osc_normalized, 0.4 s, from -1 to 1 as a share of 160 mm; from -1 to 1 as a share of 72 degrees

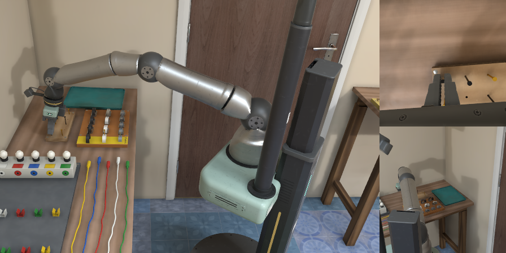R 740 269 41, 13 10 -99, 60 -80 0, 5. Base. Camera -283 1067 866, 40 -75 -53, -85 -52 8

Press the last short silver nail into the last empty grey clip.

[-0.010, -0.023, 0.149, 0.000, 0.000, 0.000, 1.00, 0.000, 0.000, 0.000]
